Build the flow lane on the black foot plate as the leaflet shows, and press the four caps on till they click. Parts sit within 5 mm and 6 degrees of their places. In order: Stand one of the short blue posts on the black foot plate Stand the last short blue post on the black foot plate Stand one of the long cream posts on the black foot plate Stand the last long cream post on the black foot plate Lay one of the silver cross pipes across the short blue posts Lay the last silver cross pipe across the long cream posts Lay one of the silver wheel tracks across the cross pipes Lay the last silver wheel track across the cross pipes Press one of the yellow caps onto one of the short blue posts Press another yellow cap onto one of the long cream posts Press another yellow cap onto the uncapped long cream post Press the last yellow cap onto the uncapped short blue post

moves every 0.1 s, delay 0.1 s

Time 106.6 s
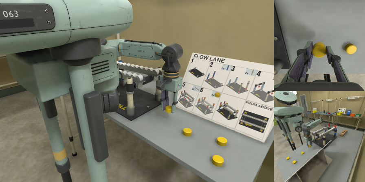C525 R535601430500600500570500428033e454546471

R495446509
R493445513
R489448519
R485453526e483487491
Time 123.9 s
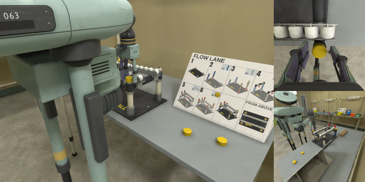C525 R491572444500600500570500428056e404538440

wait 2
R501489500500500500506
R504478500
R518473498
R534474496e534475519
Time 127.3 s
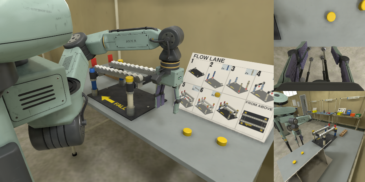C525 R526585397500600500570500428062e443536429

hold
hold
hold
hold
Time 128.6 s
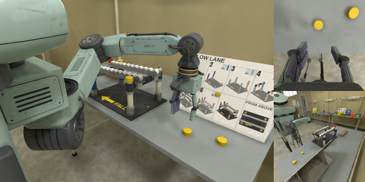C525 R544591395499600499570500428062e461537429

R547515492e544508490
R547515493e543509488
R546515493e541510486
R541516494
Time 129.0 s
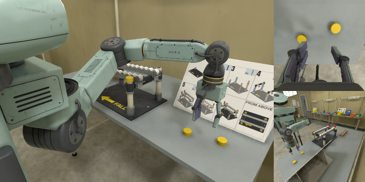C525 R567598392499600499570500428062e486541423

R533516495
R521514497
R511512498
R504507500
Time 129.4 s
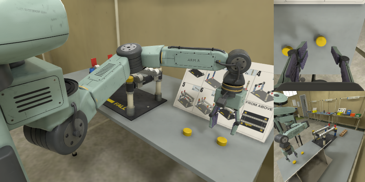C525 R579604390499600500570500428062e495546420

hold
R500500500
hold
R500501500
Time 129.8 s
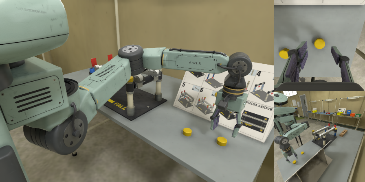C525 R580605390500600500570500428062e495546420

R500508500
R500516499
R500522499e500508502
R499524499e500508502
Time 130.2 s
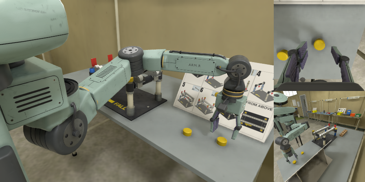C525 R580609390500600500570500428062e495548420

R499520499e500508502
R500514500
R501507500
R500502500
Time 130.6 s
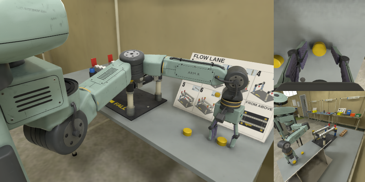C525 R580618390500600500570500428062e495552421

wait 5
R500500501
hold
hold
hold
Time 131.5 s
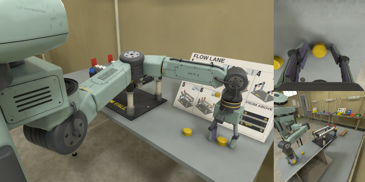C525 R580618390500600500570500428062e495552421

R500500500500500500460
R500500500500500500460
R500500500500500500460
R500500500500500500460
R500500500500500500460
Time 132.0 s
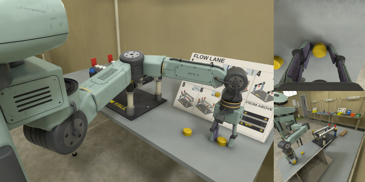C525 R580618390500600500570500428045e495552421

R500500500500500500460
hold
hold
hold
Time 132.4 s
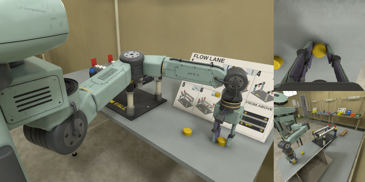C525 R580618390500600500570500428034e495552421

hold
R500494501
R499483502
R494472510
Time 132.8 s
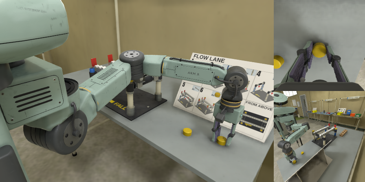C525 R580614391500600500570500428034e494550421

R487466523e482482506
R482465533e476481508
R480465538e472484509
R479468538e474487508
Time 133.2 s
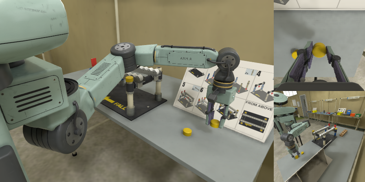C525 R573600403501600500570499428034e484543424

R479468539e475486506
R478468539e476487505
R479468538e478488503
R479469539e480489502
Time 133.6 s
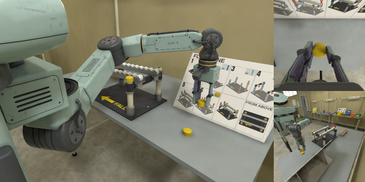C525 R563585420500600500570499428034e473538427

R479469539e482489501
R478469540e483489500
R478470541e485490499
R478472540e488491499
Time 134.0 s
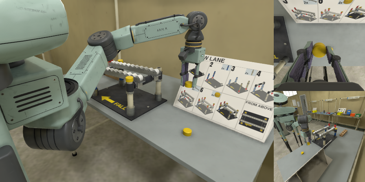C525 R554574435500600499570499428034e467534427

R477472541e490491498
R476474543e493491497
R476475545e496493497
R477480544e498494497
